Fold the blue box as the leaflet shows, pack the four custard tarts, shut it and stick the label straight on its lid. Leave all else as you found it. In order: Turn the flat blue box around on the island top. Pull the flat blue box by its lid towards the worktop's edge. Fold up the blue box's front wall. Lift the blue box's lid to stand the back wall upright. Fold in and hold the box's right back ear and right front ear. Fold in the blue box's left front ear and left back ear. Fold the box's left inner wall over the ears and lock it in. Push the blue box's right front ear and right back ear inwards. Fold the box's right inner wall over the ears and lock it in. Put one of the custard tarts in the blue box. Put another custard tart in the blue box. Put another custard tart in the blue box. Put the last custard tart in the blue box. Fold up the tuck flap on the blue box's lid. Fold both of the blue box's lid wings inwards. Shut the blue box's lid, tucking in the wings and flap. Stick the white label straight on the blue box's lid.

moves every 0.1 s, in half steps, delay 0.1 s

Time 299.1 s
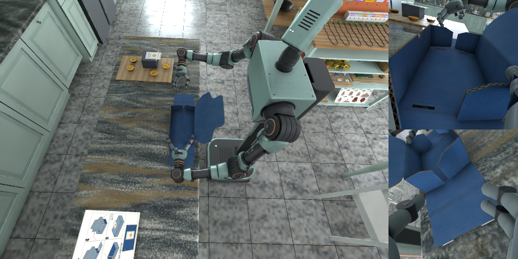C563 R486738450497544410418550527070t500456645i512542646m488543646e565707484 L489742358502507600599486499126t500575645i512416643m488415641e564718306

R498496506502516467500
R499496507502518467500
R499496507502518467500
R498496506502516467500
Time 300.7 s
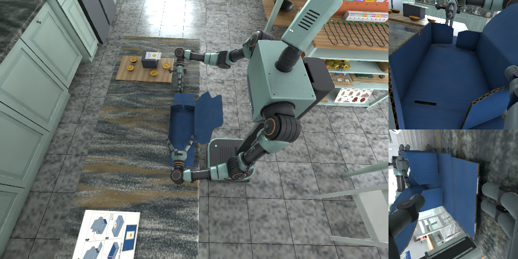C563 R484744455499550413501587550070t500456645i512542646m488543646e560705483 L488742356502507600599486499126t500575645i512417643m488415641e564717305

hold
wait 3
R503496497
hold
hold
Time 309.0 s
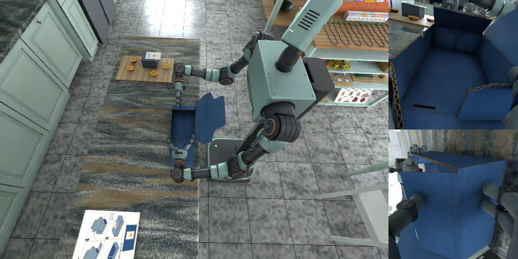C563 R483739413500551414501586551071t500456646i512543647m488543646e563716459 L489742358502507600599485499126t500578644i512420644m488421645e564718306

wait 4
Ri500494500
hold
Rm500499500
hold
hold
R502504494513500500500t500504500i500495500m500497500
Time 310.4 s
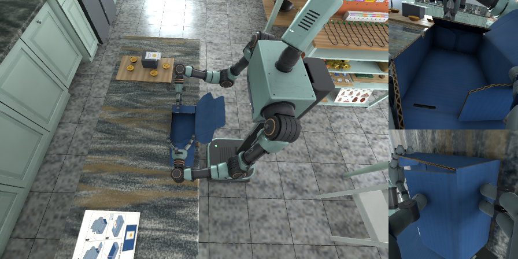C563 R484741412499565424501576565064t500459646i512540646m488540646e563717454 L489742358502507600599486499126t500579643i512420644m488421645e564718306

R505514491530502499500i500495500m500496500
R504508495518500500500t500506499m500495500
R503504497i500496500
Rt500503500
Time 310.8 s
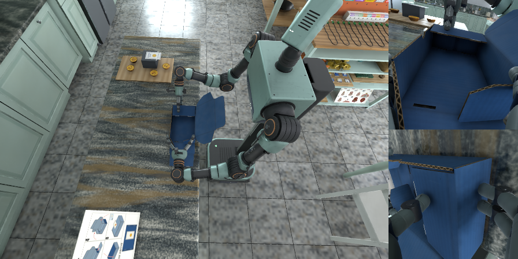C563 R484743411499576435501565576057t500463645i512537646m488537646e562718447 L489742358502507600599485499126t500579643i512420644m488421645e564718306

Rt500501500i500498500m500498500
Ri500499500m500499500
R501504498505502504500t500504500i500497500m500497500
R501508498509502513500
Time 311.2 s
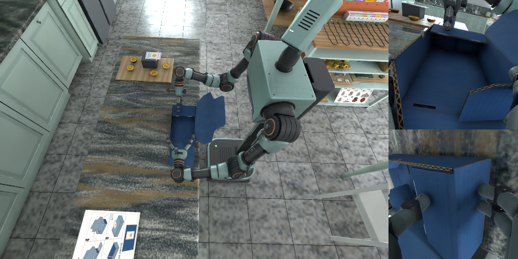C563 R484743411498577436501564577057t500462645i512537646m488537646e562718447 L489742358502507600599485499126t500579643i512420644m488421645e564718306

R501510498511502520500
R500512500513502525500
R497512500513502525500t500505500i500495500m500495500
R497512500514502523500i500495500m500495500
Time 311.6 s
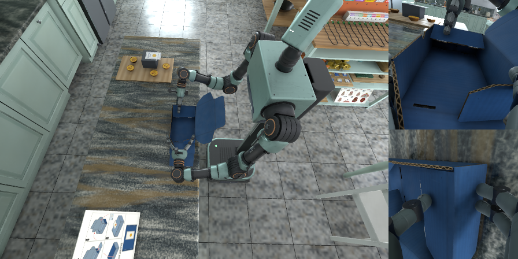C563 R484745411486581442493557582053t500465645i512535646m488535646e567720443 L489742358502507600599486499126t500579643i512420644m488421645e564718306

R499508502513502519500t500505500i500495500m500495500
R499506502506502511500i500495500m500496500
R499504502i500497500
Rt500505500i500496500m500496500
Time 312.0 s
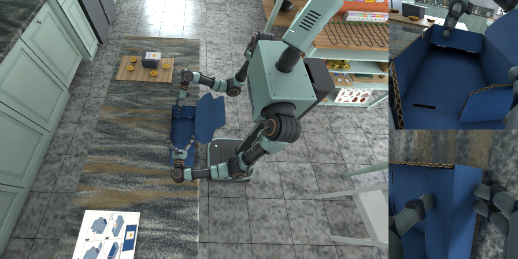C563 R483747411477582447488551585047t500467645i512532646m488532646e572721440 L489742358502507600599486499126t500579643i512420644m488421645e564718306

hold
R499504502503502508500
R497508503509504521500t500504499
R496510505511506530500
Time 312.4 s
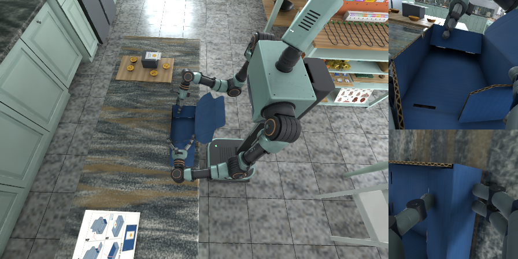C563 R483747411474582449487550586044t500468646i512530646m488530646e574721439 L489742358502507600599485499126t500579643i512420644m488421645e564718306

R496512507512506535500
R496510507511504530500t500506499i500496499m500496499
Rt500507499
R499502507503502505500t500508499i500496500m500496500
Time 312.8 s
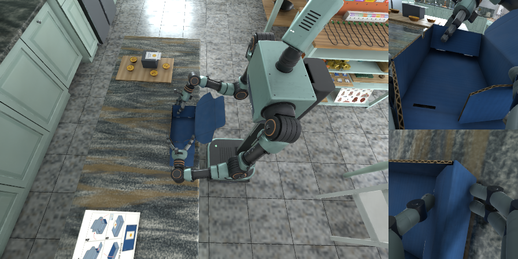C563 R482749412456577455479540589040t500470645i512527646m488527646e584723435 L489742358502507600599486499126t500579643i512420644m488421645e564718306

Rt500508499i500496500m500495500
Rt500509498i500495499m500495499
Rt500510498i500494499m500494499
R499504504500500506500t500511498i500493499m500493499
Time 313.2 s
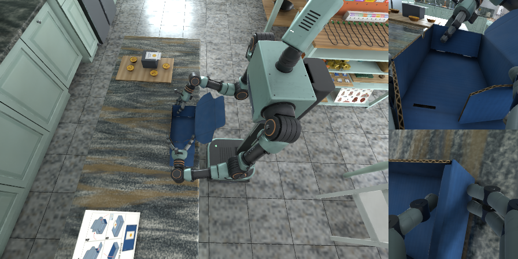C563 R482749412455577456479539590033t500474645i512524645m488524646e585723434 L489742358502507600599485499126t500579643i512420644m488421645e564718306

R499508504499500510500t500510498i500493499m500492499
R499512504500500513500t500507498m500494499
R499514504500500513500t500506498i500494499m500495499
R497518503500500513500m500496500
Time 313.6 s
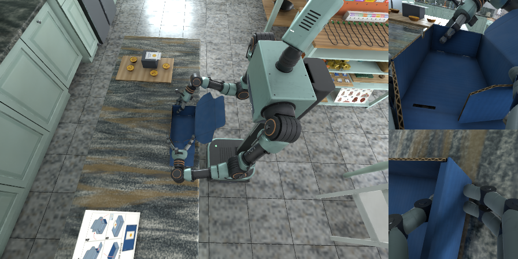C563 R482750413449574456476538590023t500479644i512519645m488519645e588723435 L489742358502507600599486499126t500579643i512420644m488421645e564718306

R497520503498500511500t500507499i500497500m500498501
R497518503499500507500t500507499i500499501m500499501
R499516502i500501501
Rt500508498
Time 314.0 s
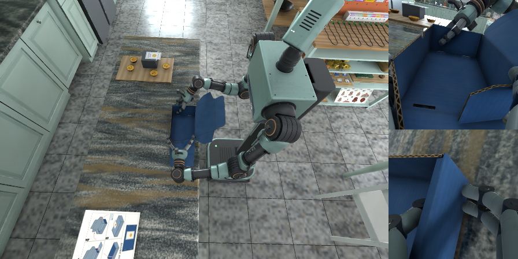C563 R481752413444569455474537589025t500476645i512518645m488518645e592723437 L489742358502507600599486499126t500578644i512420644m488421645e564718306

Rm500499500
Rt500510497i500498500
R500506503501500496500t500518494i500492498m500492498
R500504503501500493500t500523491i500488496m500489496
R500502503501498493500t500524491i500488496m500487496
R502500504501498493500t500523490i500486495m500486495
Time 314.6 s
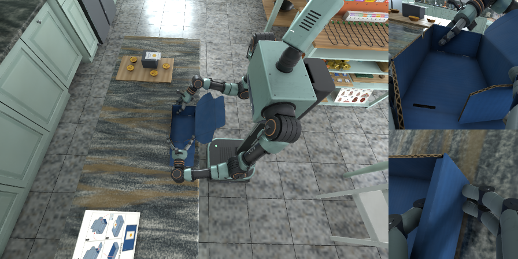C563 R481752413445571455475537589023t500478645i512518645m488518645e591723436 L489742358502507600599486499126t500579644i512420644m488421645e564718306

R502500504499500492500t500523490
R502498504499500492500t500524490i500485495m500485495
R502496504501500493500t500524489m500484495
R502494504500500494500t500525488i500484494m500484494
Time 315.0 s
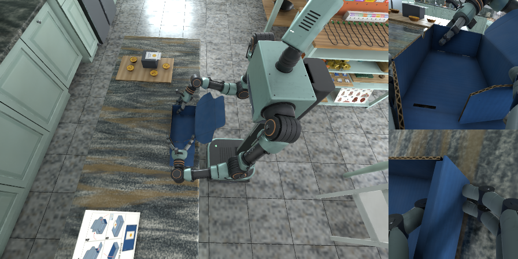C563 R481752413449573455476538589022t500479645i512518645m488518645e589723437 L489742358502507600599485499126t500579643i512420644m488421645e564718306

R502492504498500493500
R502490504498500493500
hold
R500494503498498499500
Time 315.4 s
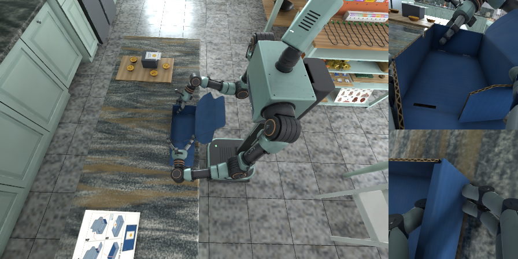C563 R482751414452576455478539589021t500479645i512518645m488518646e587723437 L489742358502507600599486499126t500579643i512420644m488421645e564718306

R500496506490492499500
R498498509479486500500
R499498510472484502500
R499498510470484504500
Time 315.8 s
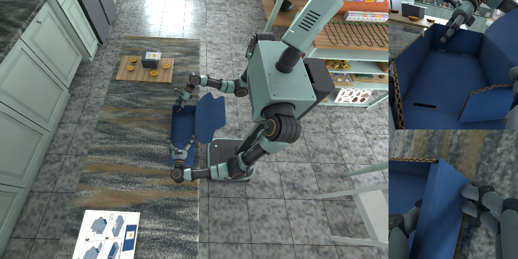C563 R482751414455573448474544586019t500480644i512517645m488517645e586723443 L489742358502506600599486499126t500579643i512420644m488422645e564718306

R501496508479488503500
R500494506489494501500 L506518500
R502494501500500500500
R503494497511506499500
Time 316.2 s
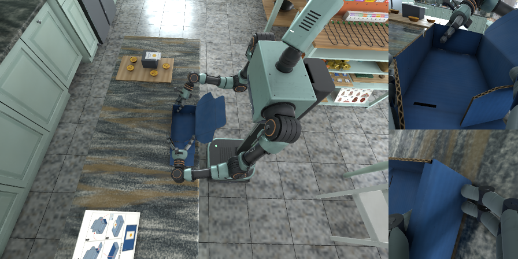C563 R482751415457567440470552580020t500480644i512517644m488518645e585723450 L489742358502506600599486499126t500580643i512420644m488422646e564718306

R501494496518510497500t500523489m500483494 L506516500
R501494493518510497500
R500494494513506498500t500520491i500484495
Rt500520491i500483494m500482493
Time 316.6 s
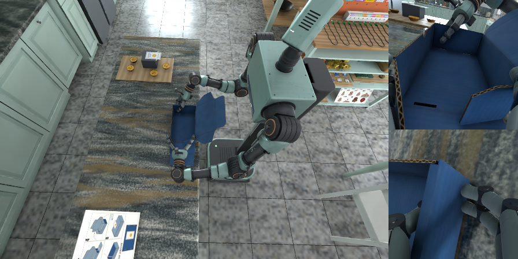C563 R482751414453575453477541588015t500484643i512517645m488517645e587723439 L489742358502507600599486499126t500580643i512420644m488422646e564718306

R500498500
R502500501497500500500
Ri500482493m500481492
hold
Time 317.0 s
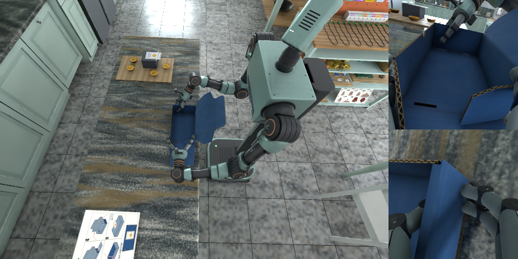C563 R482750414453576455478539589015t500485643i512517645m488517645e586723437 L489742358502507600599485499126t500580643i512420644m488422646e564718306

Rt500518492i500485495m500484494
R500502497499500507500t500513495i500489497m500488496
R498508496500500513500t500509497i500492498m500491497
R500512494500500516500t500506498i500493498m500492498
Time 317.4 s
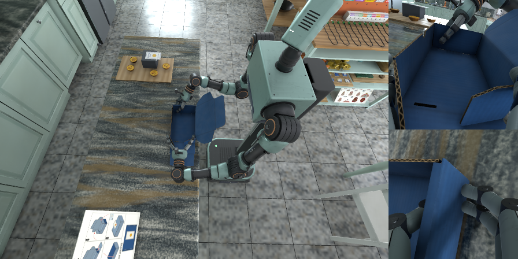C563 R481751414450575456477538590015t500485643i512517646m488517645e587723437 L489742358502507600599485499126t500580643i512420644m488422646e564718306

R501514493500498516500t500505498m500493498
R501512493499498510500t500504499i500493498m500495499
Rt500503499i500494498m500496499
Ri500495498
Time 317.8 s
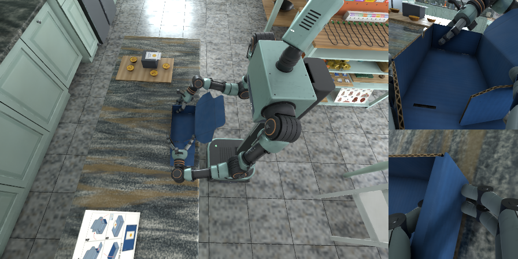C563 R481752414444570456474536590016t500484644i512517646m488516645e592723436 L489742358501507600599485500126t500579643i512420644m488421645e564718306

Rt500503499m500497500 L506516500
Rt500505499m500495500
R501506496498500496500t500512495i500488496m500490497
R503504497498500493500t500521490i500482493m500483494
R501502498498500493500i500481493m500482494
R501500498498498493500t500521490
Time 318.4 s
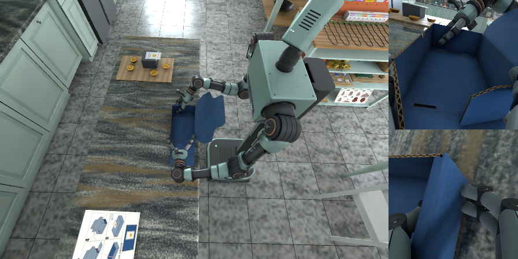C563 R481752414445571456475536590015t500484644i512516645m488516645e591723436 L489742358501507600599485500126t500579643i512420644m488422645e564718306

R503498500499498492500i500482493m500482493
R503496500499500492500
R503494500498500493500
R503492500498500493500
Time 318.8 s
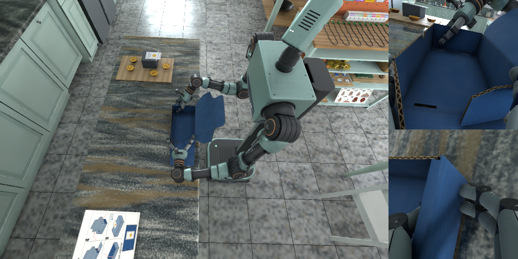C563 R481752414449574456476537590012t500486644i512515645m488515645e589723437 L489742358501507600599485500126t500579643i512420644m488422646e564718306

R503492503498498493500t500518491i500481492m500481492
R503492503498498493500
hold
hold
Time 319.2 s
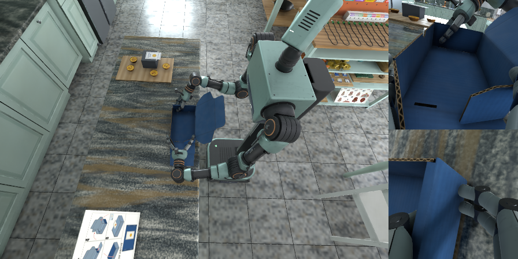C563 R482751414453576456478538590008t500488643i512513645m488513645e587723437 L489742358502507600599485499126t500579643i512420644m488422646e564718306

R500498503487494500500
R500498506476486500500
R501498508469482502500
R499496510469482502500
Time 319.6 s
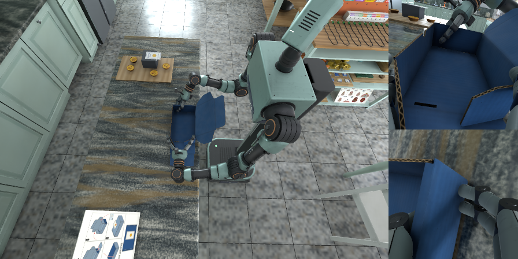C563 R482751415455573449475544586009t500487644i512514645m488514645e586723443 L489742358502506600599486499126t500579643i512420644m488423646e564718306

R501496508476486503500
R499498507485490503500t500522490
R502498501496496502500
R501498498507502501500
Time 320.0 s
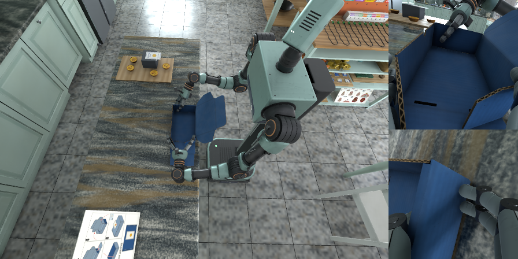C563 R482750415457569441471551581014t500484644i512515645m488515645e585723449 L489742358501506600599486499126t500580643i512420644m488423646e565718306

R501496496513506500500
R501496493514510499500
R502496494508506499500
hold
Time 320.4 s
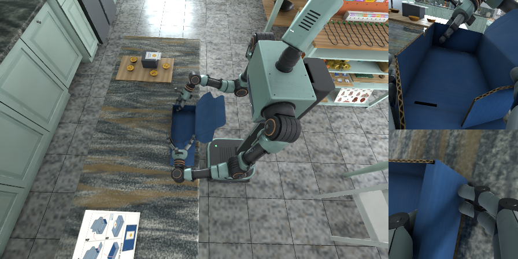C563 R482750415453575454478540589008t500488643i512513645m488513645e586723439 L489742358502507600599485499126t500580643i512420644m488423646e564718306

R501498498498498499500
hold
R501498498
Rt500514493i500485494m500485494
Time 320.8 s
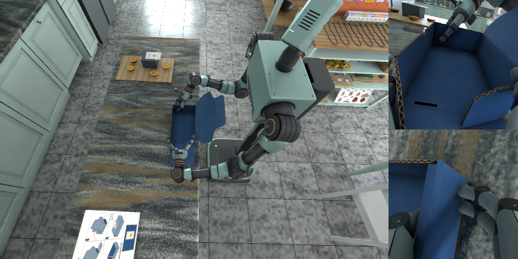C563 R482750415453577456478539590007t500489643i512513645m488514645e586723438 L489742358502507600599485499126t500580643i512420644m488423646e564718306

R501502498496500507500t500505498i500494498m500494498
R500506497497498516500t500499500i500501500m500501500
R500506497497498519500t500498500i500502500m500502500
R498506499497498519500t500498500m500502500
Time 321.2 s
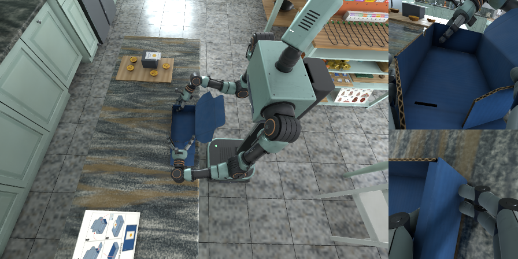C563 R481751415449573455476538589009t500488644i512514645m488514645e589723438 L489742358502507600599485499126t500580643i512420644m488423646e564718306

R498508499498498514500
R500510500
R503512500500500503500
R503514500
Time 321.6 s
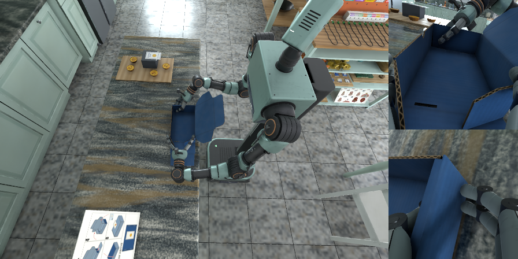C563 R481751414443568454472537589014t500485644i512516646m488517645e592723439 L489742358502506600599485499126t500579643i512420644m488423646e564718306

R503518500
R503520500t500502499
R503522500m500499500
R503524500
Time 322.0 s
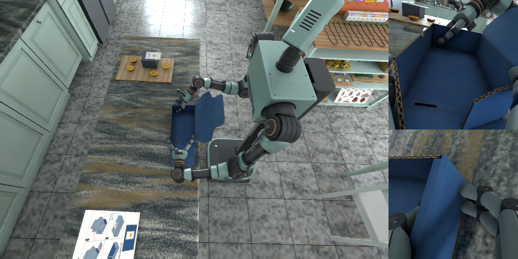C563 R481752414442568454472537589015t500484644i512516645m488517645e592723439 L489742358502506600599485499126t500579644i512420644m488422646e564718306

R504524501
Rt500503500
hold
Rt500504500
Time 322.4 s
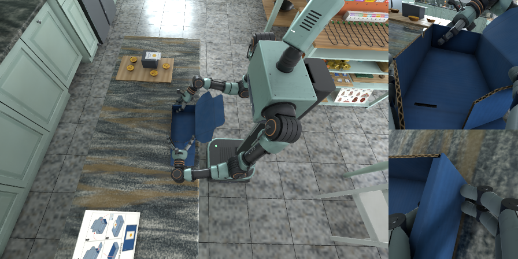C563 R481752414442568454472537589015t500484643i512516645m488517645e592723439 L489742358502506600599485499126t500578644i512420644m488422646e564718306

Rt500504499i500499499
R504524501
R506528502t500504499
R506530502t500504499m500498500
R506532502
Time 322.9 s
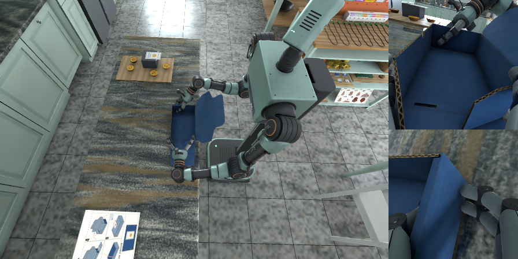C563 R481752414442568454473536589014t500485643i512516645m488517645e592723438 L489742358502506600599485499126t500578644i512420644m488422646e564718306

R507536504i500498500
R507538504t500504499
R507540504
R509542505m500499500
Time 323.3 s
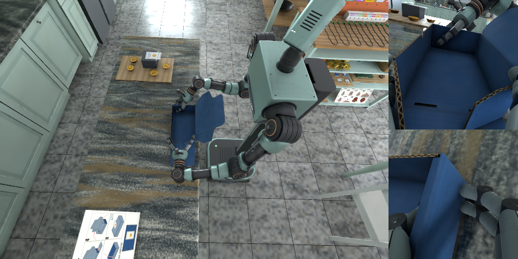C563 R481752414442568455473536589013t500485643i512516645m488516645e593723438 L489742358502506600599485499126t500578644i512420644m488422646e564718306

R509544505
Rt500505499i500499500
hold
Rt500506500
R509542505t500501500i500503501m500504501
R507536504t500496502i500508502m500509502
R506526505499494502500t500493501i500510501m500512502
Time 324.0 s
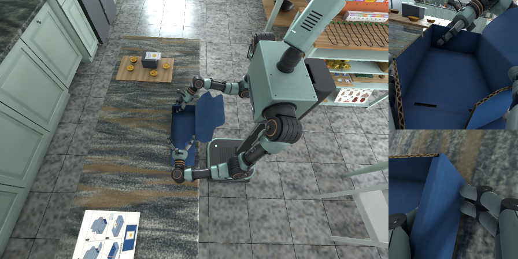C563 R481752414442568455473536589014t500484644i512516645m488516645e592723438 L489742358502506600599486499126t500578644i512420644m488422646e564718306

R506518505t500492502i500507501m500514503
R505508504499494502500t500494501i500503500m500516503
R503500505t500496501m500518504
R503494505499496504500t500497500m500518504
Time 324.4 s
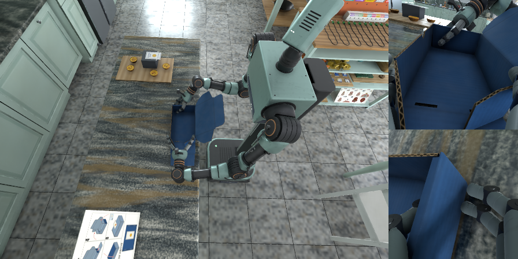C563 R481752414444568454472537589028t500475646i512525646m488517644e592723439 L489742358502506600599485499126t500578644i512420644m488423646e564718306

R502494504t500498500m500517503
Rt500500499
Rt500501500m500510502
Rt500502500
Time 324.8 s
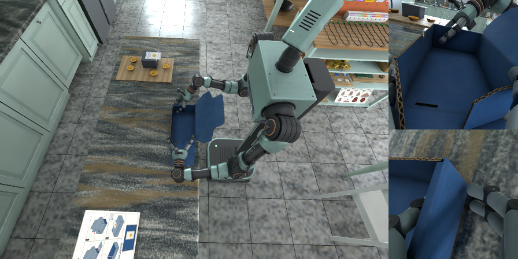C563 R481750415443567452469537588037t500473645i512524646m488530647e593723441 L489742358502506600599485499126t500578644i512420644m488423646e564718306

R502502501501500498500t500496500i500505500m500512501
R503486503501498493500t500487500i500514500m500522499
R506466502500498484500t500479500i500521500m500532497
R510450504497498479500t500482500i500518500m500522497
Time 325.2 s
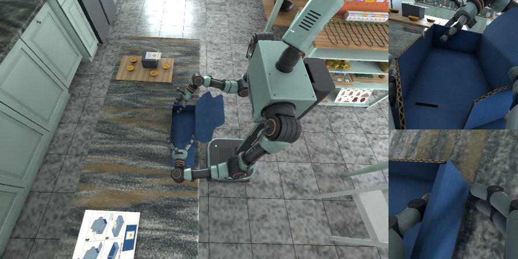C563 R482748415446569452470538588053t500467646i512532647m488542647e592723441 L489742358502506600599485499126t500578644i512420644m488424646e564718306

R513444503496498478500m500503499
R519438506493494478500m500492501
R520438507490492478500m500490501
R519452509488484492500
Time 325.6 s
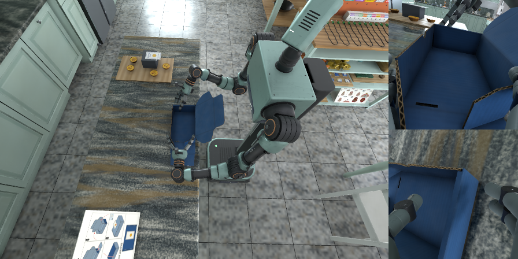C563 R485736416459575448474546585079t500452646i512546647m488552646e584723445 L489742358502506600599485499126t500579643i512420644m488424647e564718306

R515472505487478512500i500501500
R511488502486476522500
R508494499485476527500
R506496500486476528500
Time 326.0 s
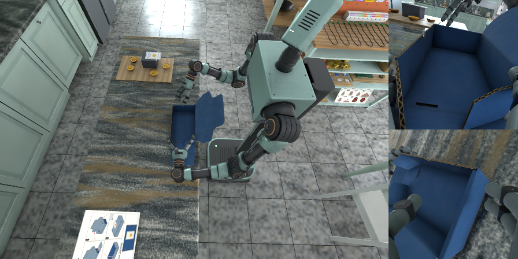C563 R488730416462566435458550576078t500452646i512547647m488547646e583721458 L489742358502507600599485499126t500578644i512420644m488424647e564718306

R506498500486476528500
R506498500486476528500
R506498500486476528500
R506498500486478528500
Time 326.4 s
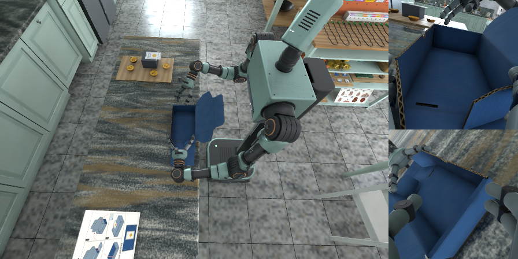C563 R489730416463551423436546561078t500452646i512547647m488547646e587719466 L489742358502506600599485499126t500578644i512420644m488424647e564718306

R506498500486478528500
R504496498486476528500
R504496498486476528500
R504498498486478528500
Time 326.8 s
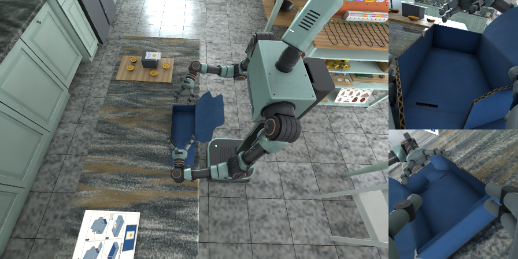C563 R490729416468536412418536544078t500452646i512547647m488547646e587718470 L489742358502507600599485499126t500578644i512420644m488424647e564718306

R506498500488478529500
R504496498488476529500
R504496498486476528500
R504496498486476528500
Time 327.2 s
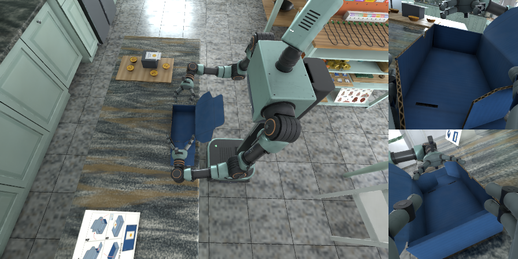C563 R491728415478521405406520526078t500452646i512547647m488547646e584718470 L489742358502507600599485499126t500578644i512420644m488424647e564718306

R505498497488478526500
R504500495489478528500
R504504495489478528500
R502520491489480522500
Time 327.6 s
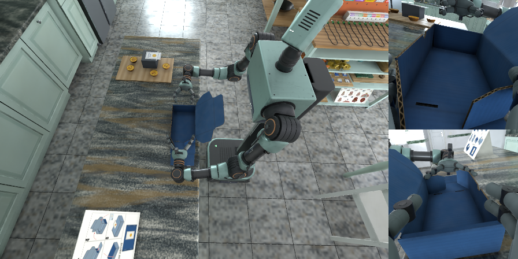C563 R492728415491509401400502509078t500452646i512547647m488547646e577718468 L489742358502507600599485499126t500578644i512420644m488424647e564718306

R502538489491486516500
R502540489498492509500
R504534493
R503524497
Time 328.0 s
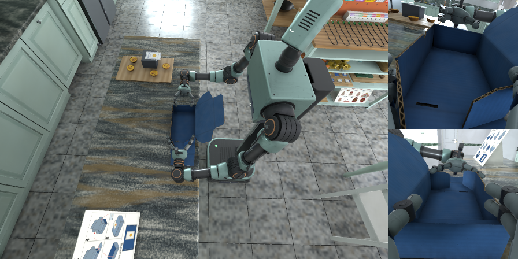C563 R492734413500503400400492500078t500452646i512547647m488547646e570718463 L489742358502506600599485499126t500578644i512420644m488424647e564718306

R501520498500500500500
R500514500
hold
hold
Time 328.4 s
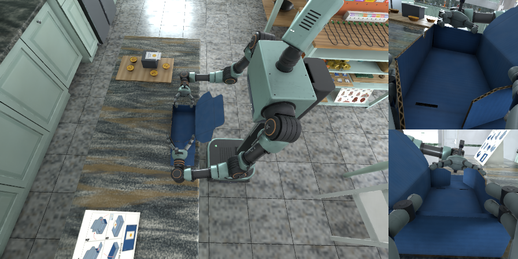C563 R493737413500503400400491500078t500452646i512547647m488547646e569718462 L489742358502506600599486499126t500578644i512420644m488424646e564718306

R500512500
R500516500 L504518498
R500518500m500500501
R500520500
hold
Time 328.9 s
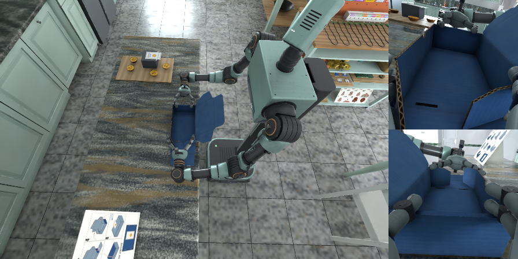C563 R492737413500503400400490500078t500452646i512547647m488547647e569718462 L489742358502506600599486499126t500578644i512420644m488424646e564717306

hold
R502522501m500499500 L503506500
L500492500498500511500t500499500m500501500
L496480502500500513500t500501500m500501500
Rt500500499 L494466500t500501500m500501500
